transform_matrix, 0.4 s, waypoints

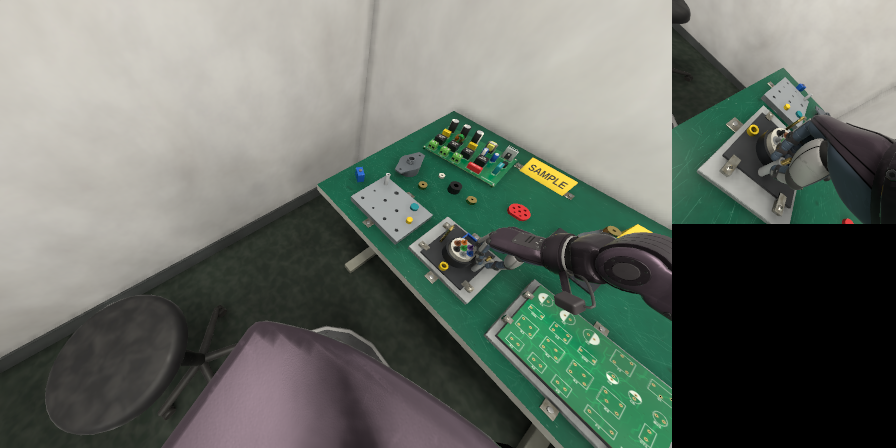R 430 -138 821, 4 1 -100, 39 92 3, 4, tips 13 29 104, 20 45 105, 6 47 105, -8 36 48, -18 35 44. Base. Camera 111 33 1255, 47 28 -84, 51 -86 0
matrix: -0.921 0.389 0.037 0.430 0.389 0.921 0.012 -0.138 -0.030 0.025 -0.999 0.821; gripper: 0.004; thumb: 0.013 0.029 0.104; index: 0.020 0.045 0.105; middle: 0.006 0.047 0.105; ring: -0.008 0.036 0.048; little: -0.018 0.035 0.044
base: 0.000 0.000 0.000

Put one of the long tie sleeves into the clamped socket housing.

matrix: -0.920 0.389 0.038 0.430 0.390 0.921 0.012 -0.138 -0.031 0.026 -0.999 0.817; gripper: 0.000; thumb: 0.013 0.032 0.103; index: 0.020 0.043 0.105; middle: 0.006 0.044 0.104; ring: -0.008 0.035 0.048
